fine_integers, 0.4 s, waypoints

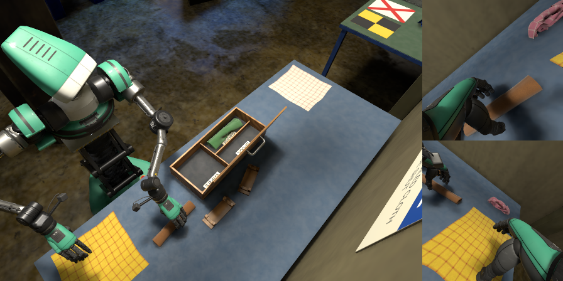R 511 -328 976, 0 9 -100, 100 9 1, 96, tips 15 -12 123, 21 106 124, 4 106 125, -12 107 122, -29 104 102. L 662 0 867, 4 0 -100, -100 -9 -4, 70, tips 15 -4 125, 21 -89 125, 4 -89 126, -13 -90 121, -28 -91 108. Base. Camera 1047 -174 2069, -39 41 -82, 70 71 2
51087,-32832,97609,-20811,-22688,-985,9600,1540,-1202,12282,2074,10578,12416,424,10617,12542,-1231,10704,12164,-2852,10421,10233,66154,-44,86692,-22910,21026,-427,7035,1456,-378,12466,2110,-8909,12536,440,-8918,12560,-1272,-8991,12148,-2754,-9105,10802,0,0,0

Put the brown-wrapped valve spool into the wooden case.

51084,-32834,97594,-20808,-22685,-988,9600,1519,-1211,12278,2064,10646,12370,416,10621,12566,-1209,10660,12131,-2850,10432,10260,66259,-79,83661,-22963,21041,-374,6987,1462,-386,12468,2107,-8926,12535,444,-8935,12562,-1269,-9008,12147,-2760,-9111,10819,-3,-11,1
